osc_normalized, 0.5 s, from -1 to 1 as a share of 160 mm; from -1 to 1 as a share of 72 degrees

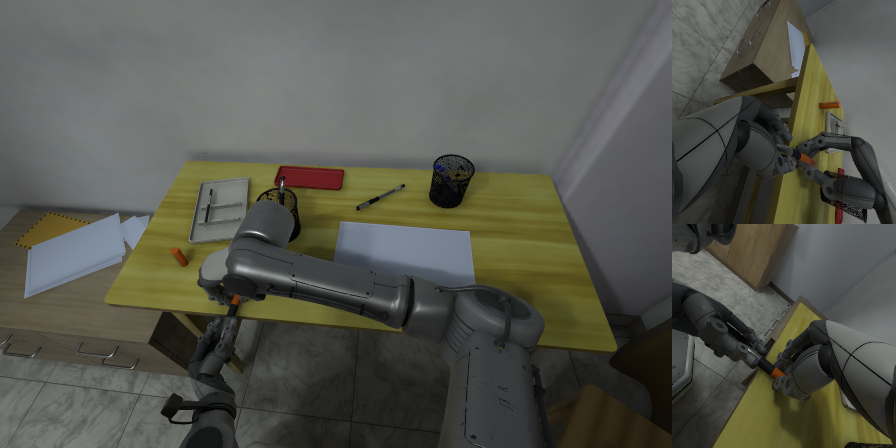R 466 88 16, 1 0 -100, -10 100 0, 9, tips 16 33 135, 26 60 135, 6 58 134, -12 55 131. L 412 86 7, 100 -8 -1, -6 -76 64, 24, tips 15 -31 134, 26 -71 135, 7 -71 135, -11 -43 71. Base. Camera 199 -199 627, 61 14 -78, 16 -99 -6

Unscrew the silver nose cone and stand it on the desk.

[0.000, 0.002, 0.000, 0.000, 0.000, 0.000, 1.00, 0.000, -0.001, -0.006, 0.000, 0.000, 0.000, 0.000, 0.000, 0.000, 0.000, 0.000, 0.000, 0.000, -0.009, 0.005, 0.004, -0.009, 0.040, 0.73, 0.009, -0.033, 0.000, 0.000, 0.032, 0.000, 0.000, 0.041, 0.004, 0.000, 0.000, 0.000, 0.000, 0.000, 0.000]
